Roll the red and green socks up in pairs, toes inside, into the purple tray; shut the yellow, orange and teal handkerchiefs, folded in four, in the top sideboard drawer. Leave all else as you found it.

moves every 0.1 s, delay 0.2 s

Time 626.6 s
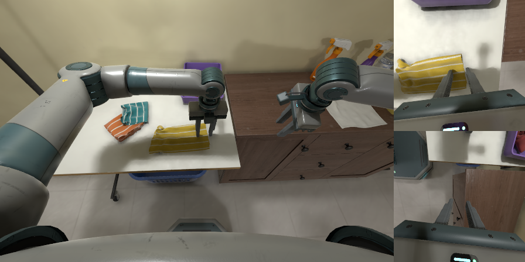C556 R571629341500598521509479597040e648561293 L504652350495600500599505510041e423579342 E500556

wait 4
R497499499 L498499498
hold
hold
L499499499
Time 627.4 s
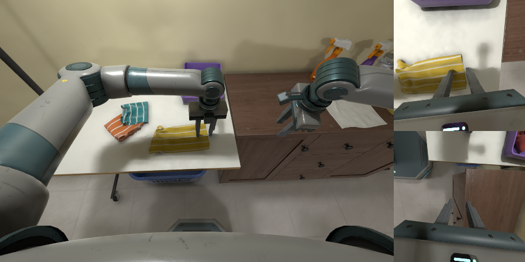C556 R571629341500598521509479597040e648561293 L504653350495600500599505510041e423579341 E500556

hold
hold
L499500499
L499502499
L499504499
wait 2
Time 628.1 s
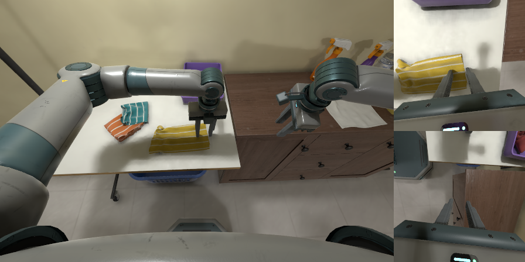C556 R571629341500598521509480597040e648561293 L504653350495600500599505510041e423579341 E500556

L499500499
hold
L499501499
L498501499
L495501499
L493501499500500500490
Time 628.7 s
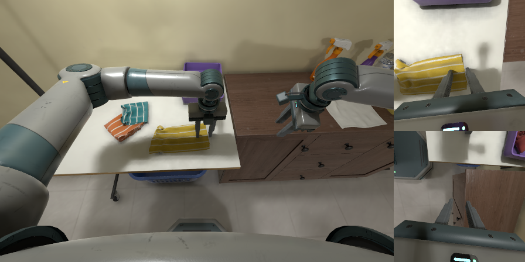C556 R571629341500598521509479597040e648561293 L504654350495600500599505510041e423580341 E500556

L491501498
L490501498500500501479
L490501498
L491501499500500501490
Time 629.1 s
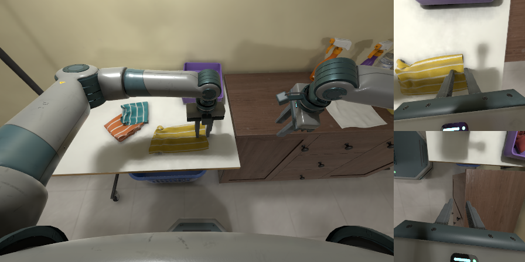C556 R571629341500598521509480597040e648561293 L501654350495600500599505510020e420580341 E500556

L491501499
L493501499500500500494
L495501499500500500494
hold
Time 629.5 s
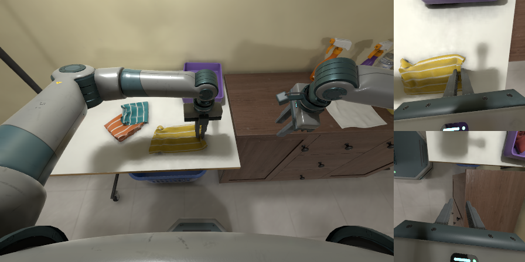C556 R571629341500598521509479597040e648561293 L499654350495600500599505510004e418580341 E500556

hold
hold
L498501499500500500490
hold
hold
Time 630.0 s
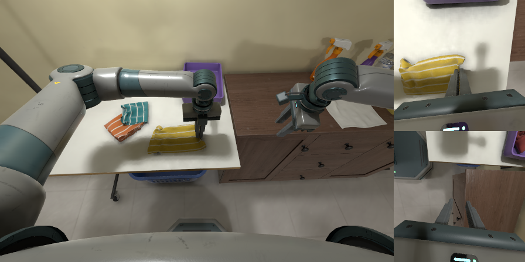C556 R571629341500598521509479597040e648561293 L499654350495600500599505510003e418580341 E500556

hold
hold
L498495499500500499500
L496490498501500498500
L493482498501501496500
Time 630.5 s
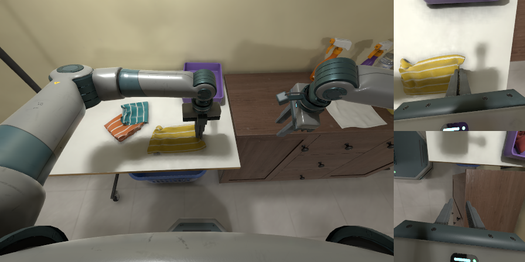C556 R571629341500598521509479597040e648561293 L499654350495600499599505510003e418580340 E500556

R499498499 L489477498501501494500
L486475498500501493500
L485476497500501493500
L483478497500501493500
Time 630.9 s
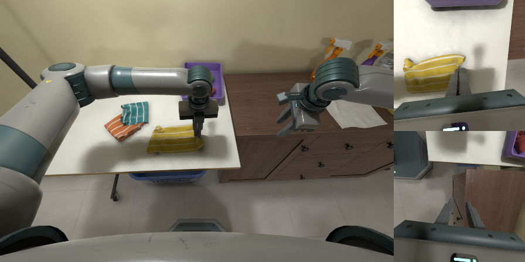C556 R571628341500598521509480597040e648561293 L496647349501600501600499509003e410577339 E500556

L482480498501501492500
L479482497501500491500
L476484497501500491500
L474486496500500491500
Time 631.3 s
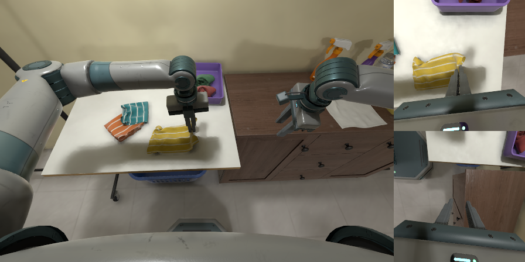C556 R571628341500598521509480597040e648561293 L491641349509600501599491508003e398575336 E500556

L473487497500500491500
L476490497500500493500
L480493497501500494500
L488497497
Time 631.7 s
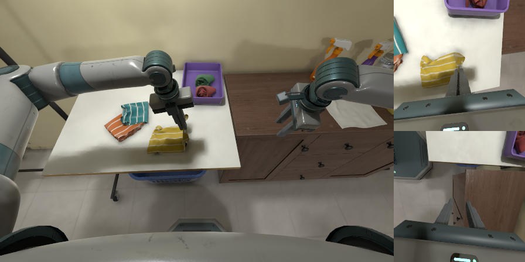C556 R571628341500598521509480597040e648561293 L482636348520598502598480508003e384574329 E500556

hold
hold
hold
hold
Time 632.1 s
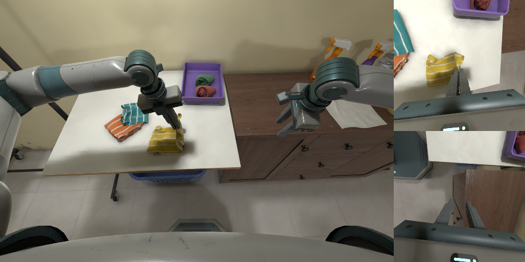C556 R571628341500598521509479597040e649561293 L478635348524597503597476508003e380575327 E500556

hold
hold
L495499499500500497500
L489500498500501494500
L482502498500502489500e467504474
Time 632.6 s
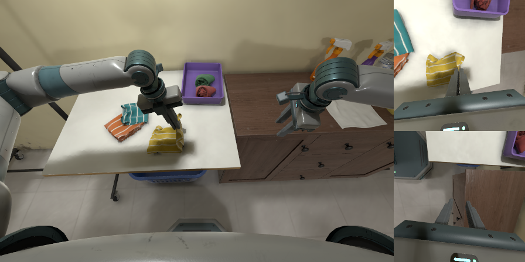C556 R571628341500598521509480597040e648561293 L478635348524597503597475508003e379575326 E500556

L476504497500502485500
L474505497501502483500
L474506497501502483500
L475508497501501483500
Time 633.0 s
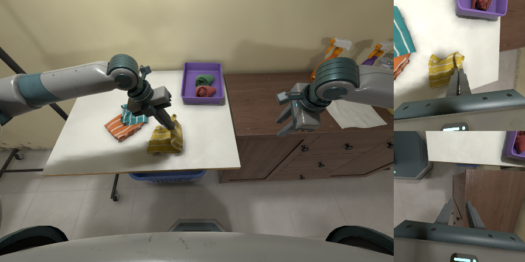C556 R571628341500598521509479597040e648561293 L471636347539592502592461506003e366577315 E500556

L475510497501501483500
L476513497501500482500
L477515498501500482500
L482518499501499483500
